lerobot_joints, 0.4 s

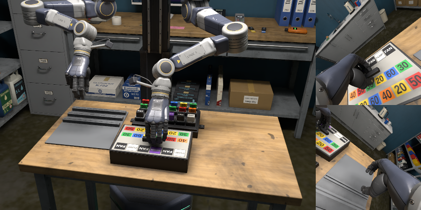R joints 52 89 -99 115 50 -68 72, 479 -169 1036, 0 0 -100, 100 1 0, 45, tips 15 17 124, 23 76 125, 6 77 126, -10 40 66, -22 39 59. L joints 31 81 -104 79 48 -54 66, 611 127 953, 0 0 -100, -100 0 0, 19, tips 15 -29 124, 21 -63 125, 4 -63 125, -12 -64 122, -28 -66 109. Torso joints 664. Base. Camera 1526 317 1566, -87 -16 -46, -19 98 0
{"right_j1.pos": 52.4, "right_j2.pos": 88.7, "right_j3.pos": -98.7, "right_j4.pos": 115.3, "right_j5.pos": 50.0, "right_j6.pos": -68.0, "right_j7.pos": 71.7, "right_grip.pos": 46, "right_thumb_x.pos": 15.0, "right_thumb_y.pos": 16.9, "right_thumb_z.pos": 124.5, "right_index_x.pos": 23.3, "right_index_y.pos": 76.3, "right_index_z.pos": 125.0, "right_middle_x.pos": 5.9, "right_middle_y.pos": 76.7, "right_middle_z.pos": 125.6, "right_ring_x.pos": -9.7, "right_ring_y.pos": 40.1, "right_ring_z.pos": 65.9, "right_little_x.pos": -21.7, "right_little_y.pos": 38.9, "right_little_z.pos": 59.3, "left_j1.pos": 30.7, "left_j2.pos": 80.7, "left_j3.pos": -104.3, "left_j4.pos": 79.1, "left_j5.pos": 48.3, "left_j6.pos": -54.3, "left_j7.pos": 66.0, "left_grip.pos": 19, "left_thumb_x.pos": 15.1, "left_thumb_y.pos": -29.3, "left_thumb_z.pos": 124.5, "left_index_x.pos": 20.9, "left_index_y.pos": -62.9, "left_index_z.pos": 125.4, "left_middle_x.pos": 4.2, "left_middle_y.pos": -63.0, "left_middle_z.pos": 125.2, "left_ring_x.pos": -12.4, "left_ring_y.pos": -63.6, "left_ring_z.pos": 121.7, "left_little_x.pos": -27.5, "left_little_y.pos": -65.6, "left_little_z.pos": 109.2, "t1.pos": 664.1, "forward.pos": 0.0, "left.pos": 0.0, "turn_left.pos": 0.0}

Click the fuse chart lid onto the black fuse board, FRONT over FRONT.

{"right_j1.pos": 52.4, "right_j2.pos": 88.7, "right_j3.pos": -98.7, "right_j4.pos": 115.3, "right_j5.pos": 50.0, "right_j6.pos": -68.0, "right_j7.pos": 71.7, "right_grip.pos": 47, "right_thumb_x.pos": 15.0, "right_thumb_y.pos": 17.0, "right_thumb_z.pos": 124.5, "right_index_x.pos": 23.3, "right_index_y.pos": 76.4, "right_index_z.pos": 125.0, "right_middle_x.pos": 5.8, "right_middle_y.pos": 76.9, "right_middle_z.pos": 125.1, "right_ring_x.pos": -9.7, "right_ring_y.pos": 40.1, "right_ring_z.pos": 65.7, "right_little_x.pos": -21.6, "right_little_y.pos": 38.9, "right_little_z.pos": 59.3, "left_j1.pos": 30.7, "left_j2.pos": 80.3, "left_j3.pos": -104.4, "left_j4.pos": 78.8, "left_j5.pos": 47.9, "left_j6.pos": -54.0, "left_j7.pos": 66.1, "left_grip.pos": 10, "left_thumb_x.pos": 15.1, "left_thumb_y.pos": -35.5, "left_thumb_z.pos": 124.5, "left_index_x.pos": 21.0, "left_index_y.pos": -60.3, "left_index_z.pos": 125.6, "left_middle_x.pos": 3.6, "left_middle_y.pos": -60.8, "left_middle_z.pos": 125.4, "left_ring_x.pos": -12.4, "left_ring_y.pos": -55.5, "left_ring_z.pos": 121.8, "left_little_x.pos": -27.6, "left_little_y.pos": -57.3, "left_little_z.pos": 109.2, "t1.pos": 664.0, "forward.pos": 0.0, "left.pos": 0.0, "turn_left.pos": 0.0}
